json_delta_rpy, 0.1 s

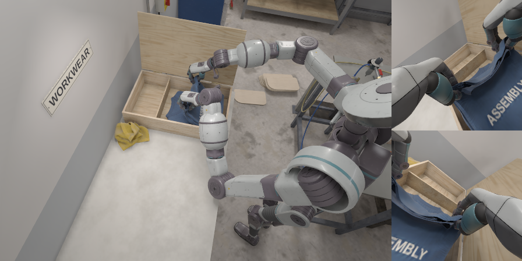R 844 -71 1058, 14 -5 -99, 87 48 10, 0, tips 19 52 151, 34 66 154, 6 70 154. L 728 112 1056, 11 -3 -99, -96 -28 -9, 3, tips 22 -47 152, 28 -70 154, 6 -70 153. Base. Camera 153 756 2146, 33 -43 -84, -73 -69 6

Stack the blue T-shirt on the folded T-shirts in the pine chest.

{"right": {"position": {"x": 3.8, "y": 2.0, "z": -5.7}, "rotation": {"roll": -0.5, "pitch": 0.5, "yaw": 0.1}}, "left": {"position": {"x": 4.0, "y": 2.3, "z": -5.7}, "rotation": {"roll": -0.2, "pitch": 0.6, "yaw": 0.3}, "grip": 0.00}}
